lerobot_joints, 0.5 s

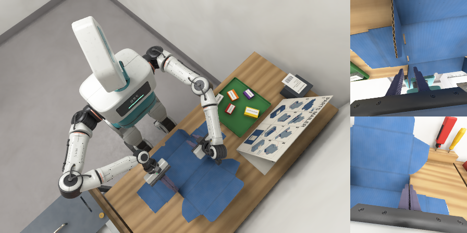R joints 115 39 -127 124 -141 63 105, 556 -166 62, 76 1 -65, 0 -100 0, 2. L joints 99 5 -115 47 -43 109 40, 443 80 59, -61 0 -79, 0 -100 0, 35. Torso joints 286. Base. Camera 655 -132 1212, -30 20 -93, 72 69 -8
{"right_j1.pos": 115.2, "right_j2.pos": 39.1, "right_j3.pos": -127.3, "right_j4.pos": 124.2, "right_j5.pos": -140.8, "right_j6.pos": 63.1, "right_j7.pos": 104.8, "right_grip.pos": 1, "left_j1.pos": 99.2, "left_j2.pos": 4.8, "left_j3.pos": -114.6, "left_j4.pos": 47.3, "left_j5.pos": -43.0, "left_j6.pos": 109.0, "left_j7.pos": 40.1, "left_grip.pos": 27, "t1.pos": 285.9, "forward.pos": 0.0, "left.pos": 0.0, "turn_left.pos": 0.0}

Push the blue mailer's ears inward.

{"right_j1.pos": 115.1, "right_j2.pos": 39.0, "right_j3.pos": -127.4, "right_j4.pos": 124.4, "right_j5.pos": -141.1, "right_j6.pos": 63.2, "right_j7.pos": 104.9, "right_grip.pos": 0, "left_j1.pos": 101.6, "left_j2.pos": 4.0, "left_j3.pos": -113.7, "left_j4.pos": 45.3, "left_j5.pos": -44.0, "left_j6.pos": 111.5, "left_j7.pos": 37.0, "left_grip.pos": 27, "t1.pos": 285.7, "forward.pos": 0.0, "left.pos": 0.0, "turn_left.pos": 0.0}
